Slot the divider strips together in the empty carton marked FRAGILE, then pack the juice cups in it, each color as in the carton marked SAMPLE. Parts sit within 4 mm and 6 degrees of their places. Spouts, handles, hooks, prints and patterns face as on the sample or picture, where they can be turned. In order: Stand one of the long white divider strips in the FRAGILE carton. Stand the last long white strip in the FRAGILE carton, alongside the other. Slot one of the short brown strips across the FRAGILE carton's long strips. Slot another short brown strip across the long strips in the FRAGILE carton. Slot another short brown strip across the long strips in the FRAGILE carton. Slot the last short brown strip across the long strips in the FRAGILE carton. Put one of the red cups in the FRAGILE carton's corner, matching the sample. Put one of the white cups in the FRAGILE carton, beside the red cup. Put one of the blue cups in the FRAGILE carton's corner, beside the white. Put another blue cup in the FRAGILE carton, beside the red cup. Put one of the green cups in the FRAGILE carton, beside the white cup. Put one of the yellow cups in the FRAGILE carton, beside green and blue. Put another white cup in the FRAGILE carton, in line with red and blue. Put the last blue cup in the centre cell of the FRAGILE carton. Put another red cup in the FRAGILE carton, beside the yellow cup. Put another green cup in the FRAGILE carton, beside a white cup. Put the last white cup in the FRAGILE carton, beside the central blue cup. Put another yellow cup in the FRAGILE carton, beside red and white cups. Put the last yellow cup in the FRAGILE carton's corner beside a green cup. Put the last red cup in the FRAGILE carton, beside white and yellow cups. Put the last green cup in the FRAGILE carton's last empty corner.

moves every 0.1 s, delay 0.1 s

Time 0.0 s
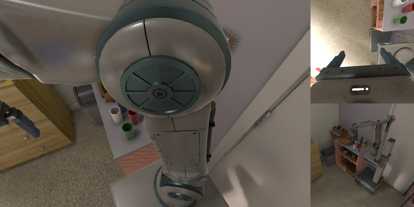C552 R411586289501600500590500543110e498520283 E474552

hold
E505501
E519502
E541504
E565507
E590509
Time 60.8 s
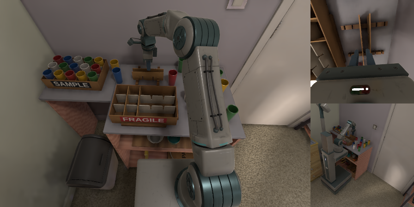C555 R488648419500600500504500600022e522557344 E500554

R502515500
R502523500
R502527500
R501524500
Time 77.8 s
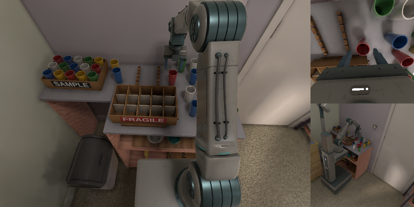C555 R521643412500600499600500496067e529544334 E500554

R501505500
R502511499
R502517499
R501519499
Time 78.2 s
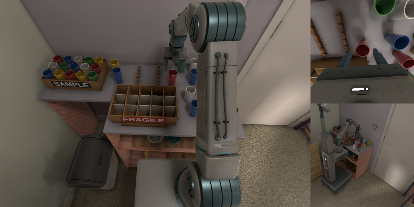C555 R522646411500600500600500496067e529544334 E500554

R500517500
R500513500
R500507500
hold
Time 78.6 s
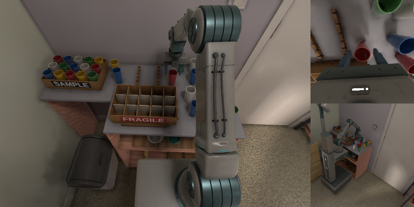C555 R522653411500600500600500496067e529547337 E500554

hold
R500500500500500500479
hold
hold
R500499500501500500497
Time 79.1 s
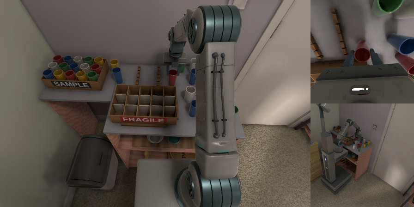C555 R522653411500600500600500496047e529547337 E500554

hold
R500500500500500500500
R500500500
hold
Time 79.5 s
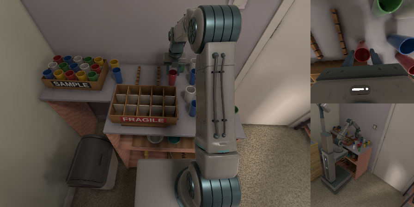C555 R522653411500600500600500496047e529547337 E500554

hold
R500490500500500500494
R500479500
R500466499
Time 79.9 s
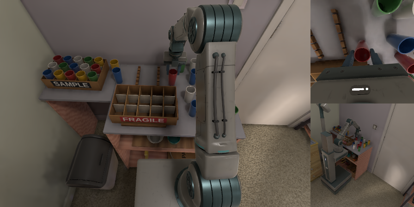C555 R522650411500600500600500496047e529546336 E500554

R499457499
R492454496
R482458493
R468473487
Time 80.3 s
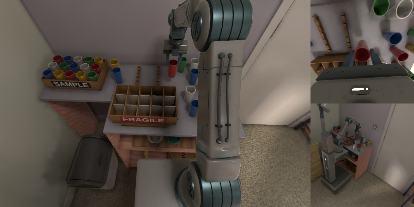C555 R519633410500600500600500496047e529540330 E500554

R457489483
R452498481
R451500481
R452500481
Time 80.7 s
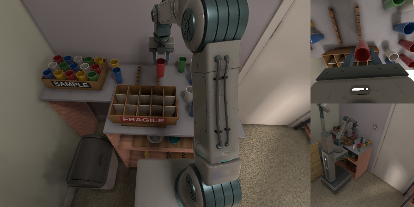C555 R501628403500600500600500496047e523536324 E500554

R452500480
R451499481
R451499481
R451500481
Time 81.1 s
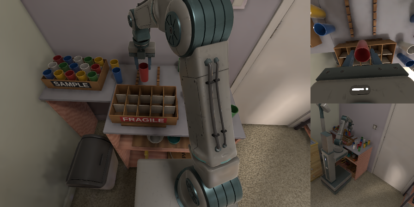C555 R480628395500600500600500496047e515536321 E500554

R452500481
R454500482500500501500
R459502483
R470506487
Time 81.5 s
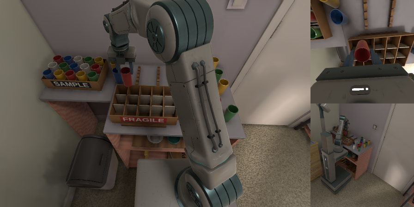C555 R460628387500600500600500496047e507537319 E500554

R482508492
R492506497
hold
hold
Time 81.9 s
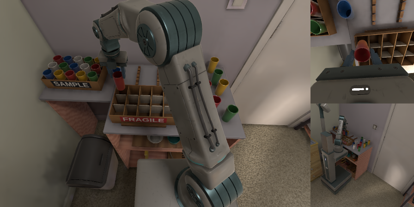C555 R453631384500600500600500496047e502538318 E500554

hold
hold
R501508500
R501518501
R501529501
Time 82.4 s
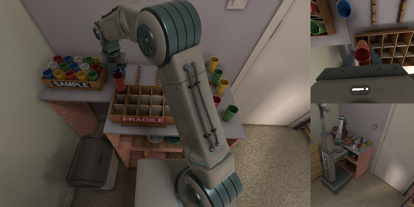C555 R453633384500600500600500496047e502539319 E500554

R500535500
R500535500
R500528500
R501520500
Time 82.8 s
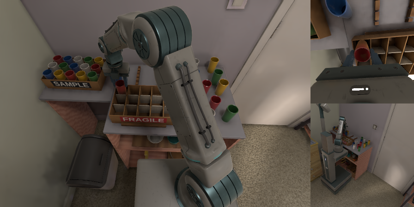C555 R453647384500600500600500496047e500543323 E500554

R501513500
R500507500
R500502500
hold
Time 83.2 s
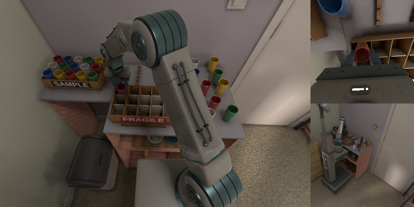C555 R453652384500600500600500496047e498545325 E500554

hold
R500502500500500500520
hold
hold
hold
